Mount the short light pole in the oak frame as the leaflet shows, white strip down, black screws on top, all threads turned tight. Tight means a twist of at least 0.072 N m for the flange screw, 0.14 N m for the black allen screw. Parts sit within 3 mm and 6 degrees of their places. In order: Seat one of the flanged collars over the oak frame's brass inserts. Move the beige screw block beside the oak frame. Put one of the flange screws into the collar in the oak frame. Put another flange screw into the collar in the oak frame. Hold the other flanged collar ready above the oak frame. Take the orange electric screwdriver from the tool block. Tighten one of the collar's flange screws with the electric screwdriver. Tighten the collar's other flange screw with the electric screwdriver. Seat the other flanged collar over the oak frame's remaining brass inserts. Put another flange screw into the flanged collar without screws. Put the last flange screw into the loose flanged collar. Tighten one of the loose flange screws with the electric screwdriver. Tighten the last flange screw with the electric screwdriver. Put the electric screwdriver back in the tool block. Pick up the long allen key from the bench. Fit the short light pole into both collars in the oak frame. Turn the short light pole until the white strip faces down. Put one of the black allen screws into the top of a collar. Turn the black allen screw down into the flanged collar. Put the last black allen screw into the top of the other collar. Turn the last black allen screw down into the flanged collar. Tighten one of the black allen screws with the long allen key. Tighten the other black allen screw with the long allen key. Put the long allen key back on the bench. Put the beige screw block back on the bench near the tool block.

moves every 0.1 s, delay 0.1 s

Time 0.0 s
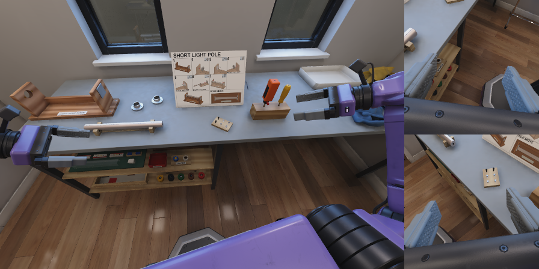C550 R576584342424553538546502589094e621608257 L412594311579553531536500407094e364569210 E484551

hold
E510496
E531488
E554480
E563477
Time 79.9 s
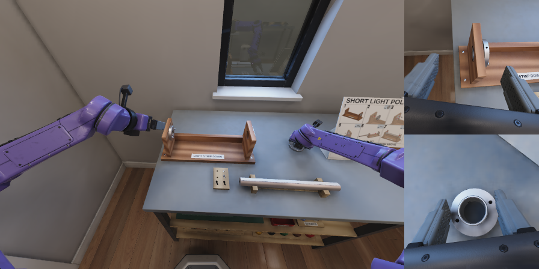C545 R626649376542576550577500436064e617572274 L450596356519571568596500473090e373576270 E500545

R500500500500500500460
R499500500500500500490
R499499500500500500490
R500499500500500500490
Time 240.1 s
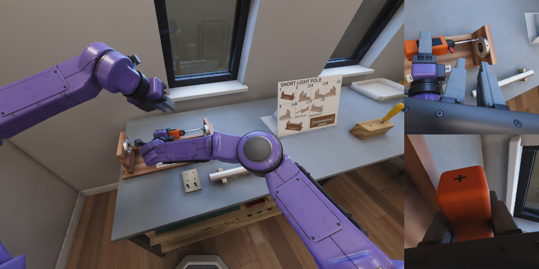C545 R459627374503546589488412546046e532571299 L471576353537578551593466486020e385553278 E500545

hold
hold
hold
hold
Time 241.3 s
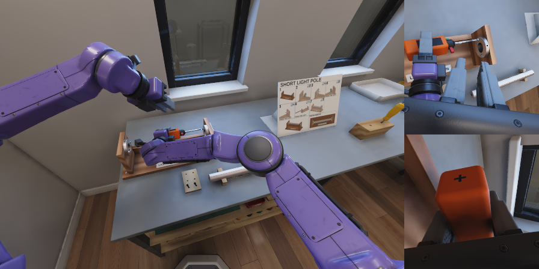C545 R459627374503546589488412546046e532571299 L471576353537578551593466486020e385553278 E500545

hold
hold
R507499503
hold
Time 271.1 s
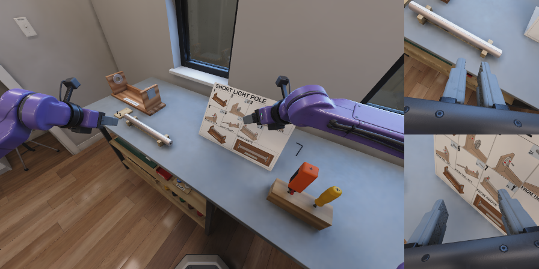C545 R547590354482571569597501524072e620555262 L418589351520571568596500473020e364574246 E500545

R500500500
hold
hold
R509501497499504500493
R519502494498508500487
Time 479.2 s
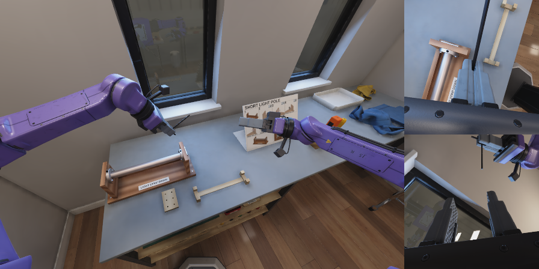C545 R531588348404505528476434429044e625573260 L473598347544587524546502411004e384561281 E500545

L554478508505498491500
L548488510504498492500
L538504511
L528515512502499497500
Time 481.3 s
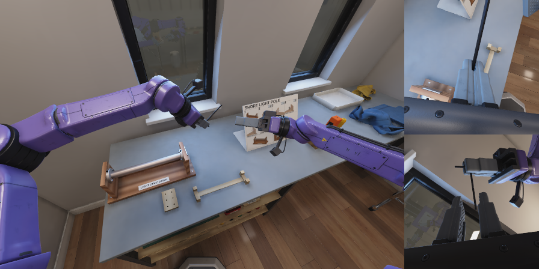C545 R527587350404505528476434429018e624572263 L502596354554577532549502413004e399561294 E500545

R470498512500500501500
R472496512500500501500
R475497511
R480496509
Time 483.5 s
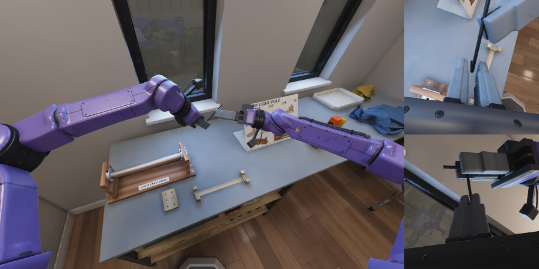C545 R511585357404503528477433429003e615571277 L502596354555577532549502413015e400561294 E500545

L497496498
L494491496
L487481492
L479472487500500500508
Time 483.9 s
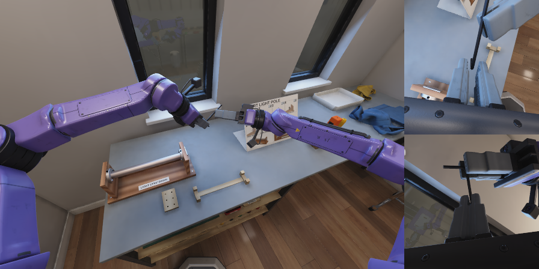C545 R511585357404503528477433429003e615571277 L500594353555577532549502413015e399561293 E500545

L473470483499498500500
R499499500 L470477481498495500516
R500496502498502501500 L472499482496489501500
R502492505494504503500 L475523483493483502510
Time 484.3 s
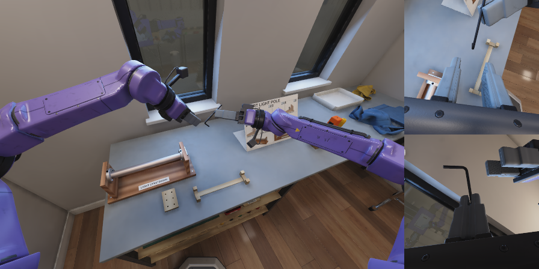C545 R511585357404503528477433429003e615571277 L491584347553578533552501415032e392558287 E500545

R505485510487508506500 L478544484491478503500
R507479515482512508500 L479554484491476504509
R508474518477515510500 L480559483491475504500e492514497
R508472519475517512500 L479560483491475503510e495514499
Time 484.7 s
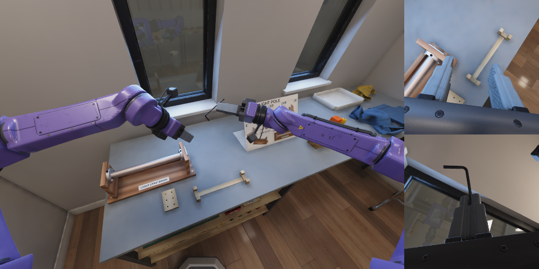C545 R512579361408501538476420445003e616569276 L482600341540583538574495433051e385559282 E500545

R510474519474517513500 L479560482490474503500e496514501
R511477518475517514500 L479559483490474503510
R514480517475517514500 L480559482490474503500
R515483515475516515500 L480559482491475504510
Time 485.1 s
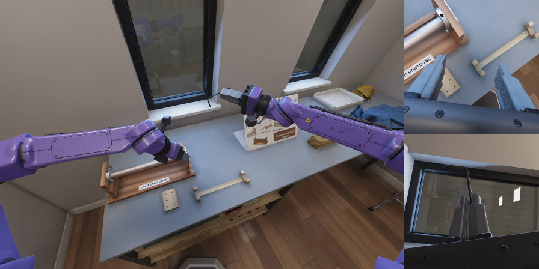C545 R516570368418502557483404479003e616564274 L474623335524589538592491462071e384565282 E500545

R515486512475516515500 L480559481491475504500
R515491510475516515500 L479558481491474503510
R516494508475516515500 L479558481491474503500
R516498507475516516500 L480558481491475503503
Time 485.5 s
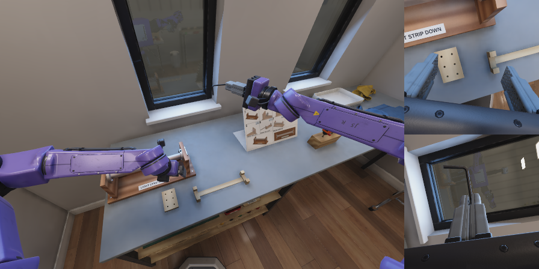C545 R522565373431508572503401514003e616559271 L466646328508594532600493496091e385570285 E500545

R517501505475517516500 L481555482491476503500
R517505502476517516500 L484549484492479503500
R517508499477517516500 L488536487494484502500
R517512497477517516500 L492523491496490502500
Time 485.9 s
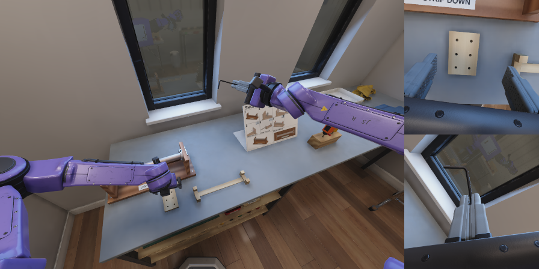C545 R529566374445519581529413541003e617556269 L459666321496597522597498526094e387579288 E500545

R517515495477518516500 L496510496498495501500
R517517493477518516500
R517521490477519516500 L500500500
R516524487477519516500
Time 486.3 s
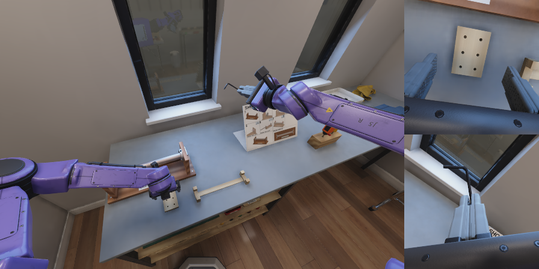C545 R535572372458534585557437553003e618557268 L458670320493598519595500532094e388581289 E500545

R516527484477520516500
R516528482478520515500
R515530480478520514500
R514531478478521514500
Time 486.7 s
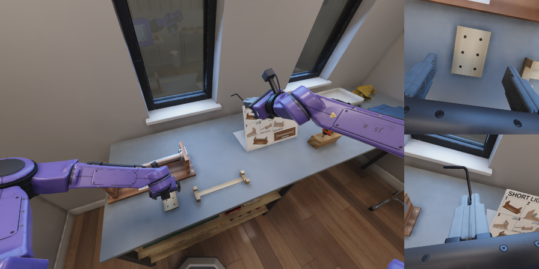C545 R541582366471551581581468549003e619558266 L458670320493598519595500532094e388581289 E500545

R513531476479521513500
R512529476481519512500
R509523480485515509500
R507516487490510506500
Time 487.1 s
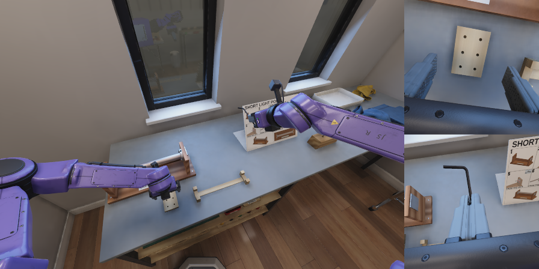C545 R546593357481566572595494531003e621559264 L458670320493598519595500532094e388581289 E500545

R504508493494506503500
hold
hold
R499500500
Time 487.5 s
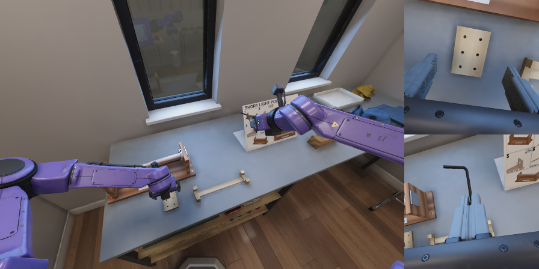C545 R547596355483571568597500524003e621559263 L458670320493598519595500532094e388581289 E500545

hold
R500500500 L500503500500500500493
L499509501
L499519502500500500496
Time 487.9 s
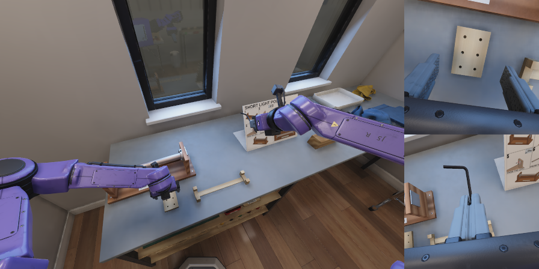C545 R547596355483571569597500524003e621559263 L458671320493598519595500532087e388581289 E500545

L498530504
L497537505
L497539505
L498534505501499499500
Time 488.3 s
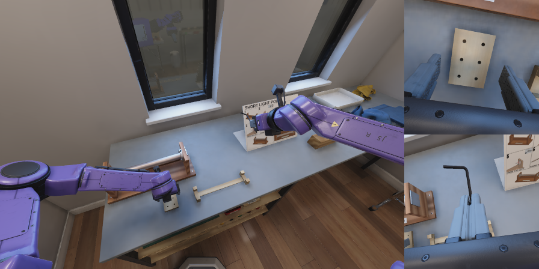C545 R547596355483571569597500524003e621559263 L457682321493598519595500532084e390586290 E500545

L499528503
L499519502
L499511501
L500505500
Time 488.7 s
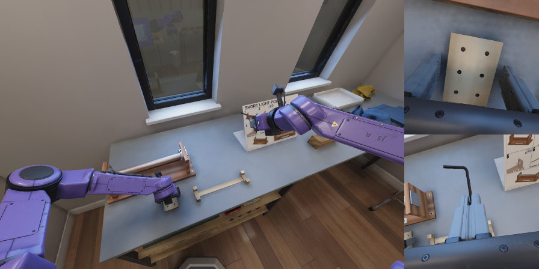C545 R547596355483571569597500524003e621559263 L457692323494598520594499533084e392592291 E500545

L500502500
hold
hold
L500500500500500500460
L500500500500500500460
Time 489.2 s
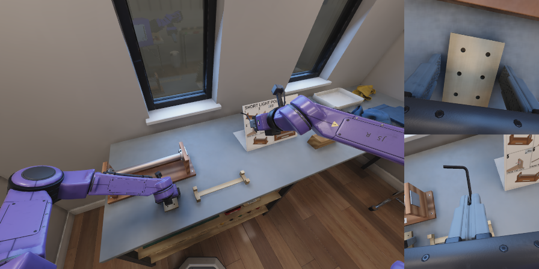C545 R547596355483571569597500524003e621559263 L457693323494598520594499533084e393593291 E500545

L500500500500500500460
L500500500500500500490
L500499500500500500490
L500499500500500500490
hold
L500500500
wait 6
L501500500
hold
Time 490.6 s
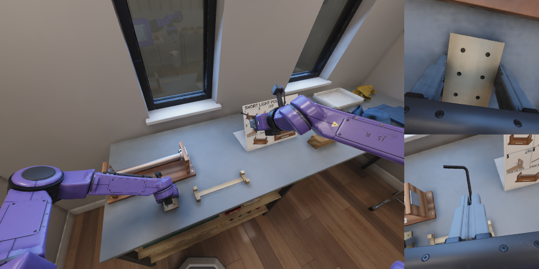C545 R547596355483571569597500524003e621559263 L457693323494598520594499533068e393593291 E500545

hold
hold
L500495499
L500489499
L500476500500501500500
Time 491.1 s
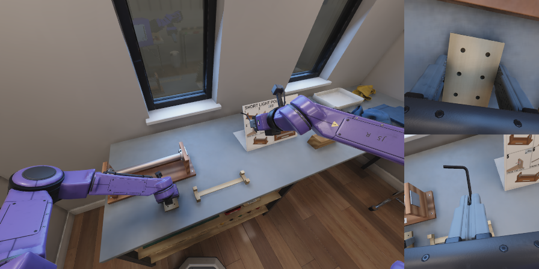C545 R547596355483571569597500524003e621559263 L457692323494598520594499533068e393593291 E500545

L499464502e490484495
L497452505500502501500
L494446508500504501500
L491443513499507500500
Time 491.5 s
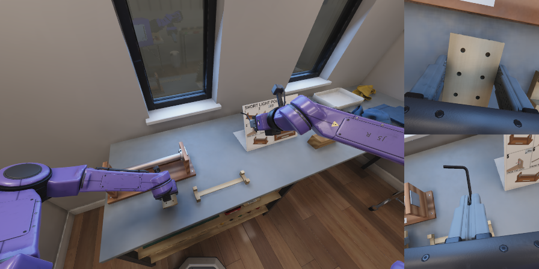C545 R547596355483571568597500524003e621559263 L456680323494598520595499532068e389587289 E500545

L489443517499509500500
L488442519499509500500
L488443519500509501500
L488443519500510501500
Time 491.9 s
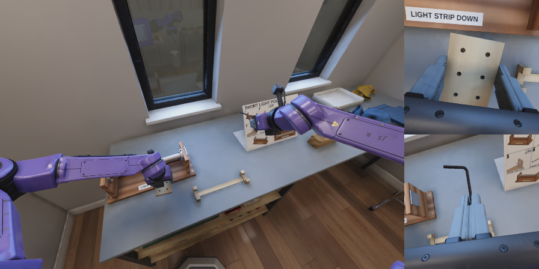C545 R547596355483571569597500524003e621559263 L453658329496598520598500522068e384576285 E500545

L488443519500510500500
L488443520500510500500
L488443520500509500500
L487444519500509501500
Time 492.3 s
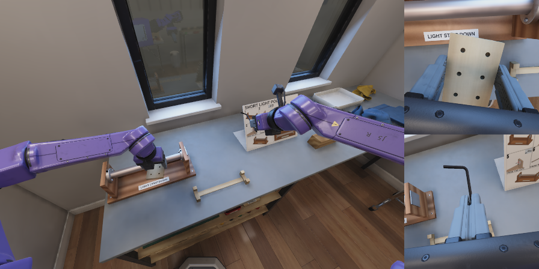C545 R547596355483571569597500524003e621559263 L448637336498598521600500509068e380567280 E500545

L488444519500509500500
L489446518500510500500
L490450517500509500500
L491461513500507501500
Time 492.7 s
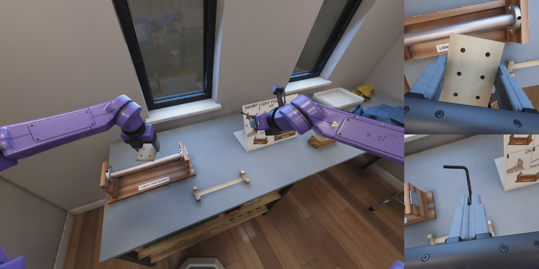C545 R547596355483571569597500524003e621559263 L444616344501598521600500497068e380559277 E500545

L494474509500504501500
L497487504
L499495502500501500500
hold
